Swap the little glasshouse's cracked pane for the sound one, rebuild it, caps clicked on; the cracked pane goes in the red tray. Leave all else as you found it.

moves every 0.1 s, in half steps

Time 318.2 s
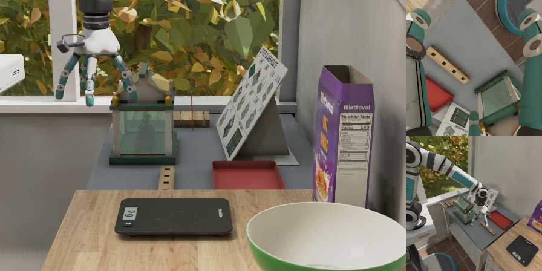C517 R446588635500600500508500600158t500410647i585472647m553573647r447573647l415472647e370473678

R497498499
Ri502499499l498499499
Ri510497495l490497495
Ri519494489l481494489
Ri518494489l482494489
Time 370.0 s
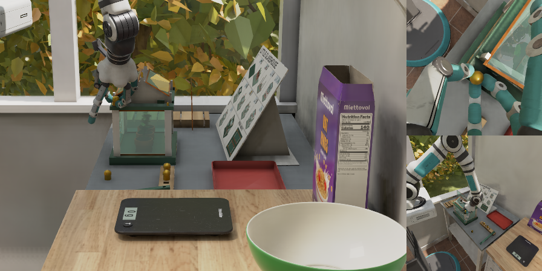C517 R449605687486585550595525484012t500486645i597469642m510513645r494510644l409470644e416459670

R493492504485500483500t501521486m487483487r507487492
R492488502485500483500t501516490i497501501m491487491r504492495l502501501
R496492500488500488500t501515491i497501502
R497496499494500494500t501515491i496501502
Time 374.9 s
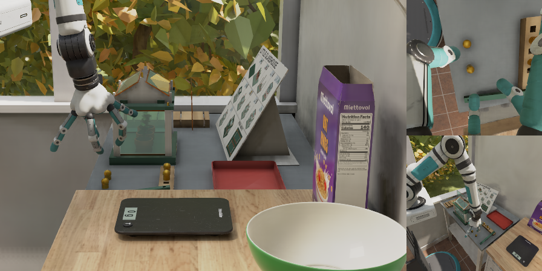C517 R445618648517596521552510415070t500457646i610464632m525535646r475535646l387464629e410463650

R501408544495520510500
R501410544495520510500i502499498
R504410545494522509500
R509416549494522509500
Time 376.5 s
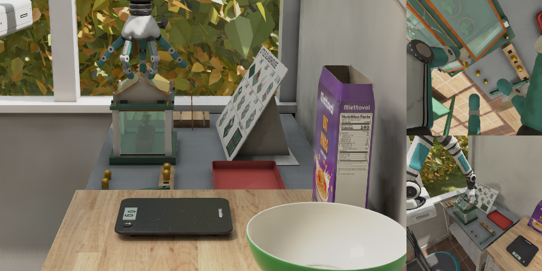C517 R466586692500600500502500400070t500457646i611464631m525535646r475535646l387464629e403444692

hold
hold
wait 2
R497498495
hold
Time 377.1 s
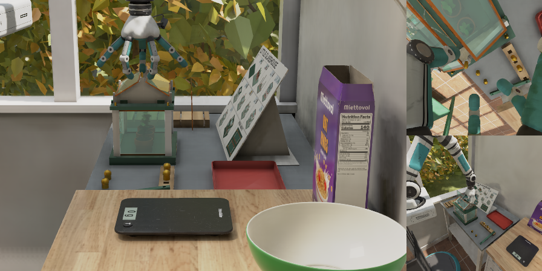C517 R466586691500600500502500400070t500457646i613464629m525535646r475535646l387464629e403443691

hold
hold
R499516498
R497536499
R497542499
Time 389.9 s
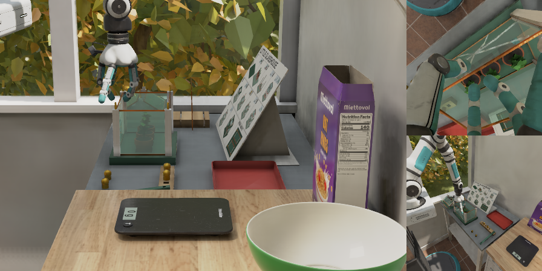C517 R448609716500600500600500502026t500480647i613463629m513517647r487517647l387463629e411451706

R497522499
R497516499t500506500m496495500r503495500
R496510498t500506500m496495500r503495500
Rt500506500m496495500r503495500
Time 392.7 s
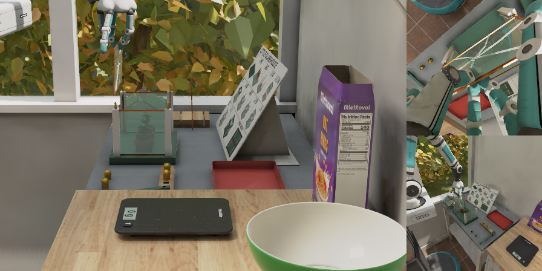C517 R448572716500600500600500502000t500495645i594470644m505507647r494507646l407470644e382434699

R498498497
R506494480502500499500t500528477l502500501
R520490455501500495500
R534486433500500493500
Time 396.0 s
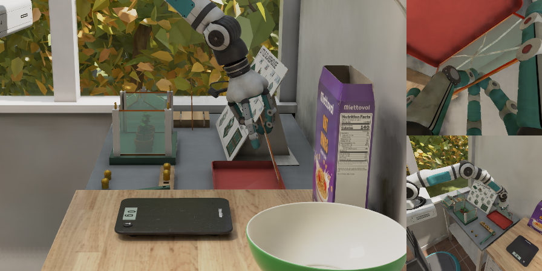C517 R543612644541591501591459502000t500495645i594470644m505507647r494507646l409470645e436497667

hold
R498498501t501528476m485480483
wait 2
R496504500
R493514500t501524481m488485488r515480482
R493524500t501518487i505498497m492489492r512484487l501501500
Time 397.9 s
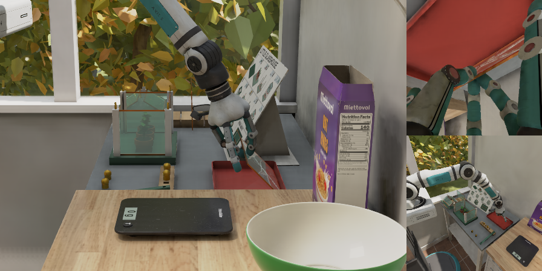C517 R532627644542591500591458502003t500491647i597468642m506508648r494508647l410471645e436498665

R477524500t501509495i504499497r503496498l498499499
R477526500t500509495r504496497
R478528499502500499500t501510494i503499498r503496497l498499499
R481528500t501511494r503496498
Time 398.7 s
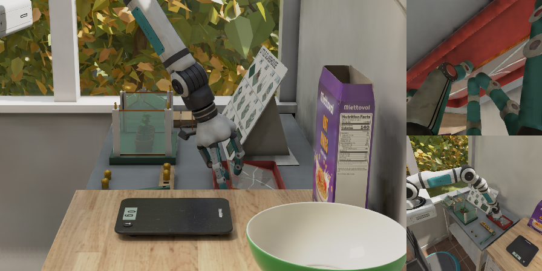C517 R525639644543590501590457501008t500483650i601467639m506508647r493507646l408470643e436504663

hold
hold
hold
Rt500514493i502499499m497496497r503497498l497499499
R496502500t500506495i504499497m501501498r499503499l490497494
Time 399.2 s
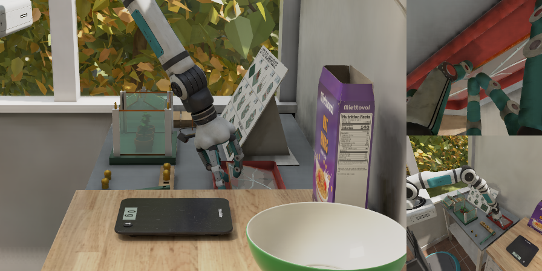C517 R525640643543590501590457502008t500483650i602467639m506508647r494507646l406469643e436504663

Rt500497497i507498494m506508499r495508500l485495490
Rt500495497m507509500r494510501l486496490
Rt500494497m507510500r493510501l488496491
Ri506498495m504506501r496506501l492498494
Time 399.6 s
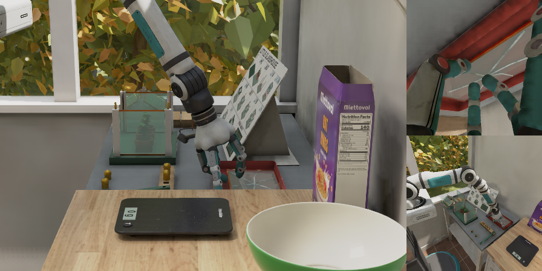C517 R525641644542591501591458502026t500478647i604466637m512517646r488517646l390464632e436505663

Rt500498499i505498496m502502500r498502500
Ri505498496
Rt500501501i504499496l499499499
R497494499i504499496
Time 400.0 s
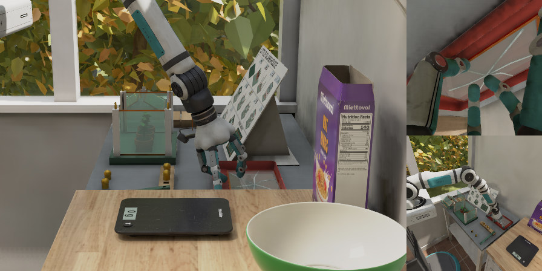C517 R525640644542591501591458502029t500478647i609465633m513518646r486518647l388464630e436505663

R496482500r501500500
R493468500
R484452500
R472442508
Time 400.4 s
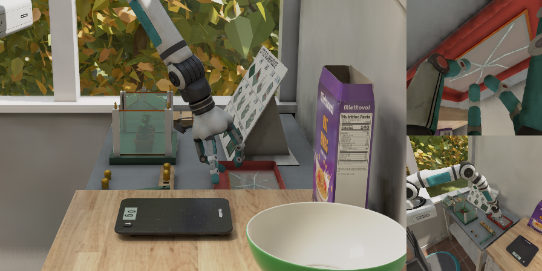C517 R523634644542591501591458502028t500478647i608465633m513518646r487518647l387463629e435498664

R471444534500500504500
R475454562500498507500
R480466587499498510500
R483474599501500513500
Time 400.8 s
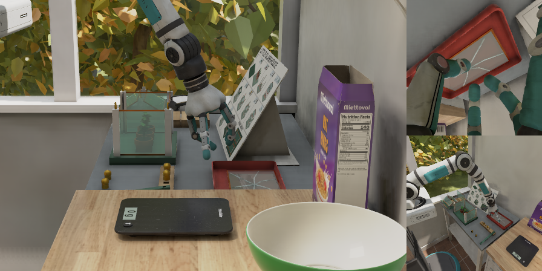C517 R517623659537593501593463502028t500478647i609465633m513518646r487518647l387463629e433485671

R484476604501500513500
R483474602499500514500
R484474601499500514500
R485474603500502512500
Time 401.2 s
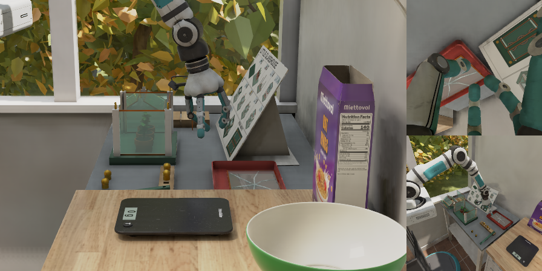C517 R514618682527596500596473502028t500478647i609465633m513518646r487518647l387463629e433479684

R484476604500502512500
R484474601501500513500
R486474600501500513500
R484474601501500513500
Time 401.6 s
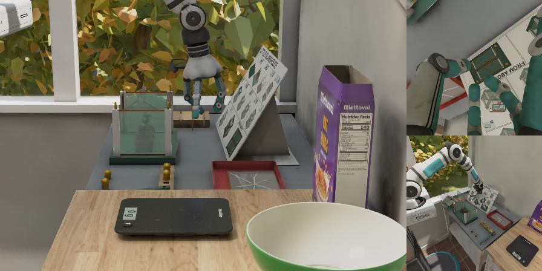C517 R511613705518598500598482502028t500478647i609465633m513518646r487518647l387463629e431476697

R484476601501500513500
R485478603502500511500
R483480602502500511500
R483482602501500509500
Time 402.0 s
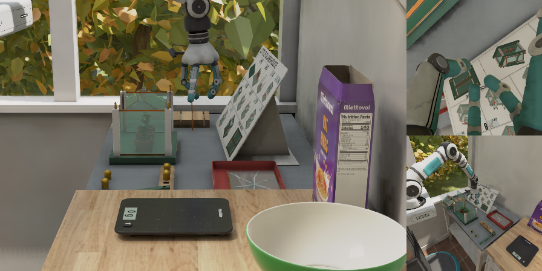C517 R507609729509600500600491501028t500478647i609465633m513518646r487518647l387463629e429476709

R484486601500500507500
R484490604500500507500
R484492604501500506500
R483494602502498503500
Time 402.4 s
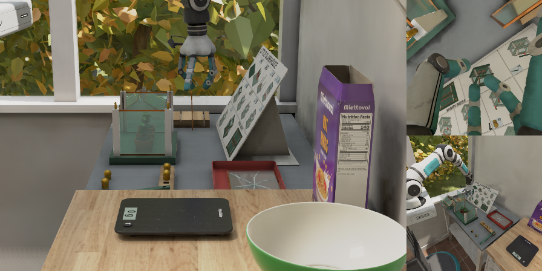C517 R504607750505600500600495501028t500478647i609465633m513518646r487518647l387463629e428479721

R483496602502498503500
R484498604502500503500
R484498604
R483498602499500503500
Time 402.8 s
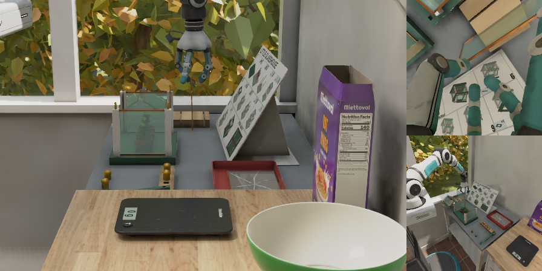C517 R500607776502600500600498502028t500478647i609465633m513518646r487518647l387463629e426486732

R483498595500500504500
R485502584
R490514553
R494526525
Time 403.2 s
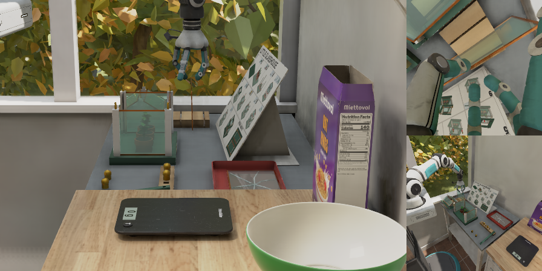C517 R498609792500600500600500502028t500478647i609465633m513518646r487518647l387463629e424496740

R497518507
hold
R496498498
R496498498
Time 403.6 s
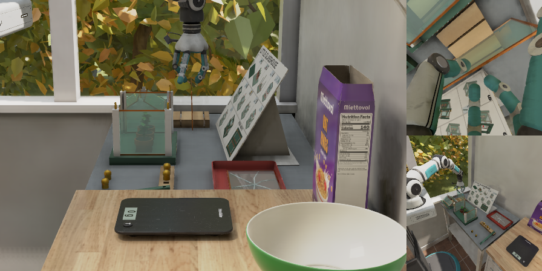C517 R498611793500600500600500502028t500478647i609465633m513518646r487518647l387463629e424499741

hold
hold
hold
R498496497
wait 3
R496510498t500504500m498498500r502497500
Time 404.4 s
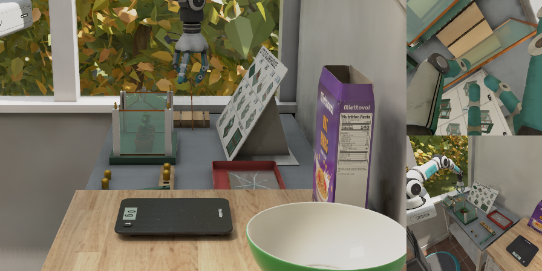C517 R498611792500600500600500502028t500478647i609465633m513518646r487518647l387463629e424498741

R496522498t500506500m497497500r503496500
R496522498m497497500r503496500
R496516498t500506500m497496500r503496500
R496508498t500506500m497496500r503496500
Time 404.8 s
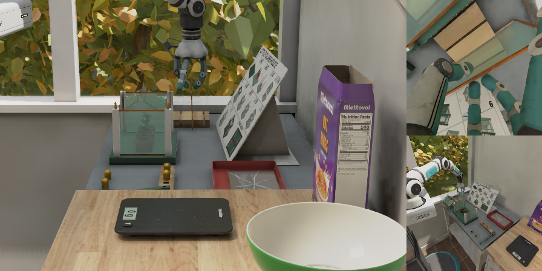C517 R498616792500600500600500502017t500485647i609465633m510514647r490514647l387463629e425502741

Rt500506500m497496500r503495500
R499498498t500506500m497496500r503495500
Rt500506500m497496500r503495500
Rt500506499m497496500r503495499
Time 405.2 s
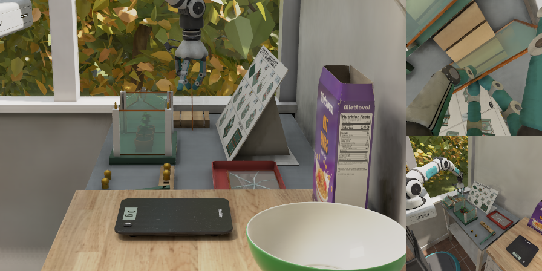C517 R498617792500600500600500502006t500492647i609465633m508511647r493509647l387463629e425502741

Rm497495500r504494501
Rt500501499m496495499r501499499
Rt500507496m496495497r505494496l501500500
Rt500519487i502499498m490487489r511486487l503501503
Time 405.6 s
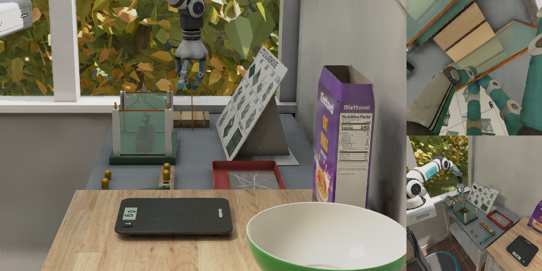C517 R498617792500600500600500502003t500492648i609465633m507508648r493508648l387463629e425502741

Rt500529478i499500501m485480481r517478480l505502505
R496494498t500531474i496501503m483478478r518476477l506502505
R496484498t500530475i495502504l506502505
R498472497t500530476i494502504m484478480l506502505
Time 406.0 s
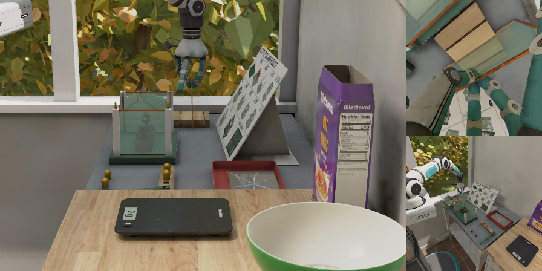C517 R498615792500600500600500502000t500495646i604466637m506507646r495507647l394465635e425501741

R498462497i494502504l506502505
R496456498i494502504l506502504
R497454499i493502504l505502503
R496462498i493502504
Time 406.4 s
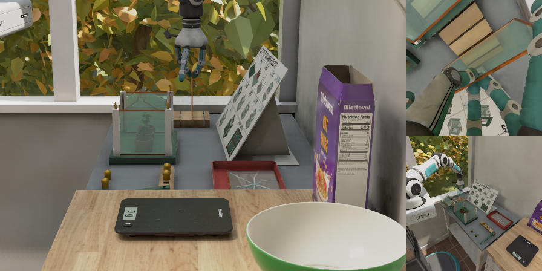C517 R498606792501600500600499502000t500495646i597469641m506507646r495507647l401468640e424495740

R498476497l505502503
Ri495502503l507502504
hold
hold
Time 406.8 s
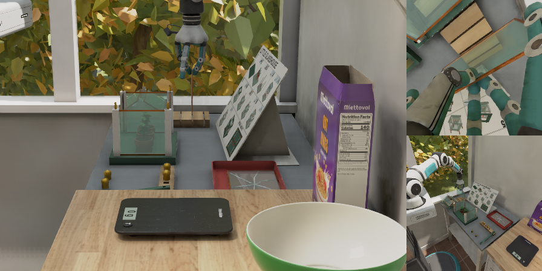C517 R498605792500600500600500502000t500495646i591470644m506507646r495507647l407470643e423494740

R493476485l503501502
R490452469
R488430453
R486420446
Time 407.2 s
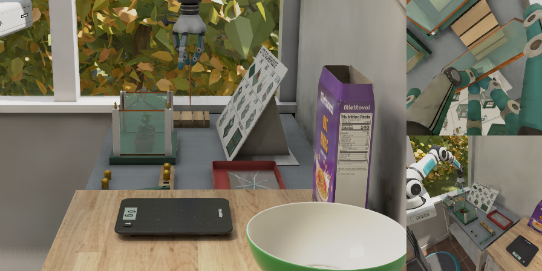C517 R496593785501600501600499502000t500495646i591471645m506507646r495507647l409470645e421483736

R483416442i499500500m484479480l499500499
R481418439
R476426433
R470436427i499500500l501500500
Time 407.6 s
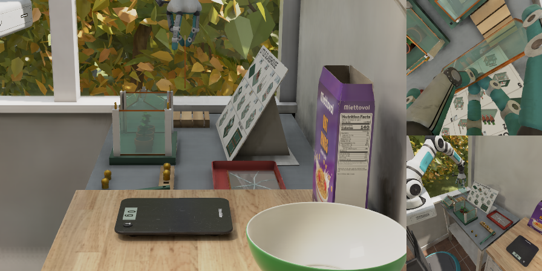C517 R493579773501600501600499502000t500495646i590471645m506507646r495507647l408470644e415465727

R461450421r517476477l503501501
R452464417
R446480416498502501500
R444492415
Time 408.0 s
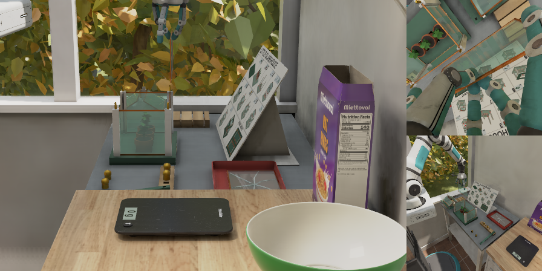C517 R481571753501600500600499501000t500495646i589471645m506507646r495507647l411471645e406451717

R440496417
R437496419
R433498421
R430498423498500501500
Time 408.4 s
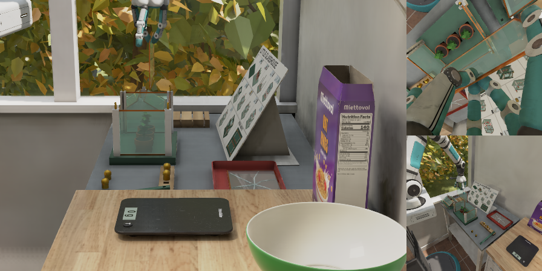C517 R469571737501600500600499501000t500495646i589471645m506507646r495507647l411471645e396442708

R427498427
R427498430
R430498435
R437498442
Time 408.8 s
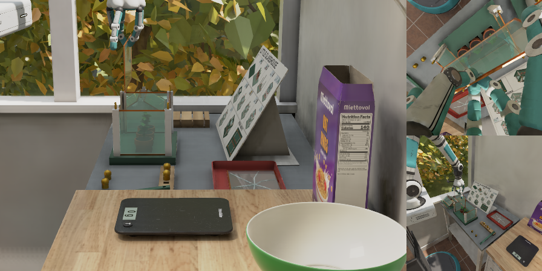C517 R452571720501600500600499501000t500495646i589471645m506507646r495507647l411471645e385435701

R455508462
R476518480
R490514492
R497504495
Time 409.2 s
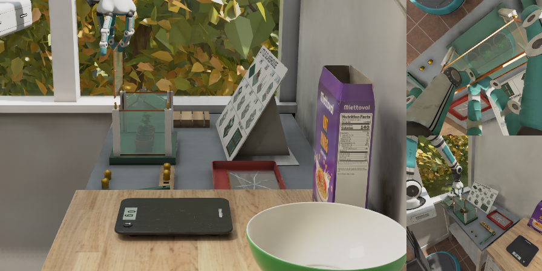C517 R447574717500600500600500501000t500495646i589471645m506507646r495507647l411471645e383434699

hold
hold
R499514498500498500500
R499530498
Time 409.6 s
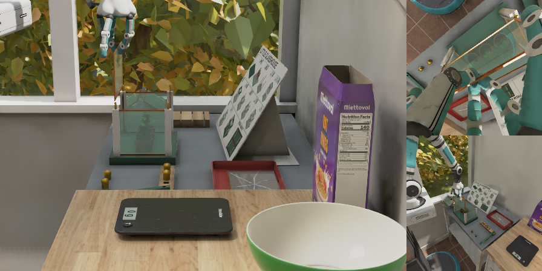C517 R448575716500600500600500502000t500495646i589471645m506507646r495507647l411471645e384434700

R499532498
R499524498
R496520498
R496516498
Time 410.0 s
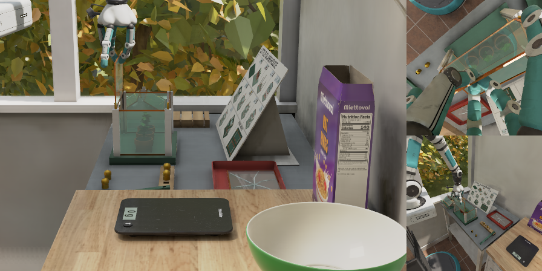C517 R448582716500600500600500502000t500495646i589471645m506507646r495507647l411471645e389437701

hold
R498500497
hold
hold
R497520499
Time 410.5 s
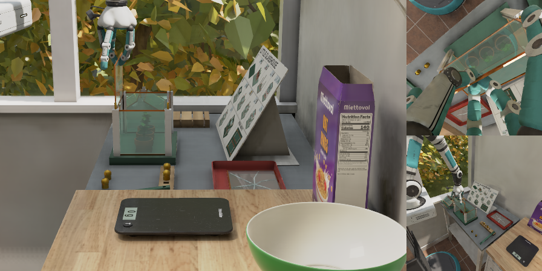C517 R448583716500600500600500502000t500495646i589471645m506507646r495507647l411471645e390437701

R497546499499500498500
R499560498
R499566498
R497568499t501529476m485479481r518475476
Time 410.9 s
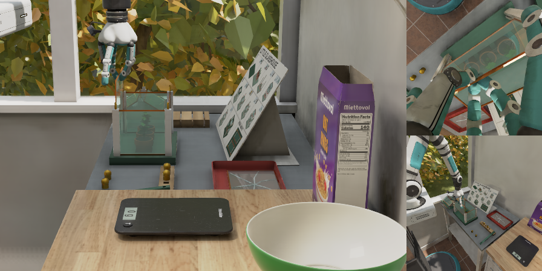C517 R448596716500600499600500502000t500495646i589471645m506507646r495507647l411471645e401443704

R496566498
R496558498
R496548498
R496534498
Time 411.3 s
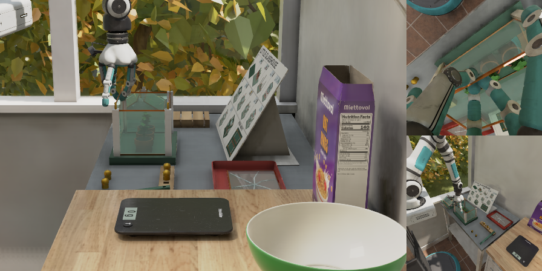C517 R448608716500600499600500502000t500495646i589471645m506507646r495507647l411471645e411452707

R497520499
R499508498
hold
hold
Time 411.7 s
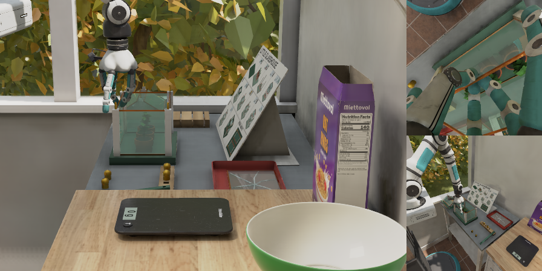C517 R448613716501600499600499502000t500495646i589471645m506507646r495507647l411471645e413454708

hold
R497500499t500516490m492489492r510486490
Rt500499500m500499500r500499500
Rm500501500r500501500
R498500497r500500499
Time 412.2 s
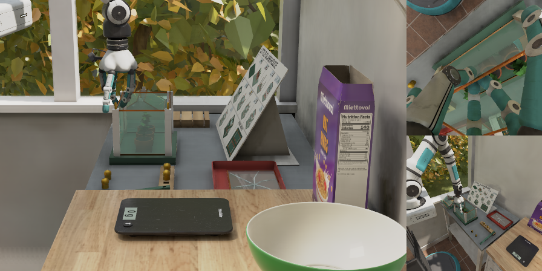C517 R448613716501600499600499502004t500492647i589471645m507509647r494509648l411471645e414454708

Rt500500499m500501499r500501499
hold
Rt500495499i502499499m502503499r498503499l498499499
R497494499t500489499i512496494m504506500r496505499l488496494
R497472499t500486499i516495491m506509500r495507499l484495491
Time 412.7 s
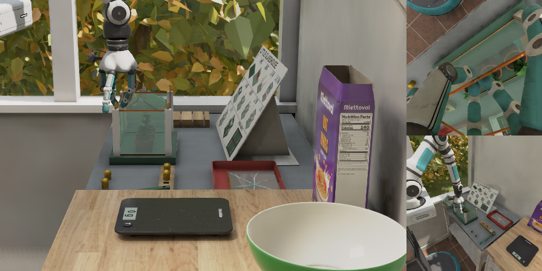C517 R448613716501600499600499502010t500488646i591470644m509511646r492511647l409470644e413454708

R497448499t500487500i518495488m507510500r493509500l484495490
R497440499t500489501m507510500r493510500l489496491
R498448504500504500500t500490501i509497492m507510500r493510500l491497492
R502470515500516500500t500489501i506498495m507510501r493510501l493498494
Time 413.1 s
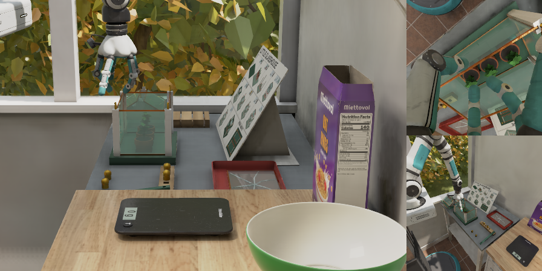C517 R448601717501600499600499501038t500473646i609465633m516522646r485521646l392465633e405447706

R505490527500526500500t500489500m507511500r493510500
R508498537500532500500t500489500m508511500r493510500
R509498541501534502500t500491500m506508500r494508500
R507498542503536501500m503504500
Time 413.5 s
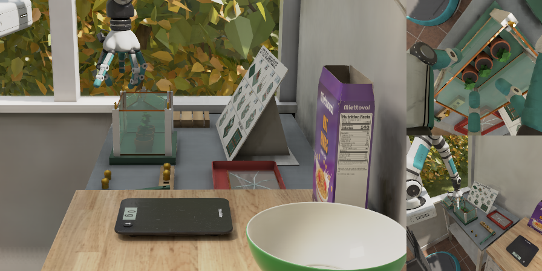C517 R450600725500600499597500478065t500460647i613464629m525534646r477532646l387464629e405447710

R506498541502536499500
R507498542500536500500
R505498544500536500500
R507498542502536499500
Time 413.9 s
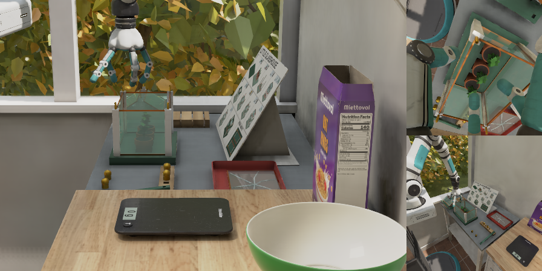C517 R452600735500600499587499451070t500457647i613464629m525535646r475534647l387464629e405449715

R507498542502536499500
R507498542502536499500
R507498542502536499500
R506500541500536500500
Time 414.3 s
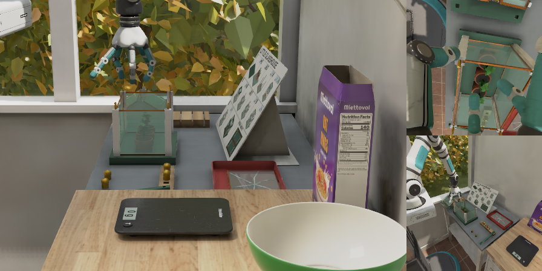C517 R453600744500600499572499431070t500457647i613464629m525535646r475534647l387464629e405451720

R507502538500536500500
R507506538502536499500
R505510535502536499500
R505514532502534499500
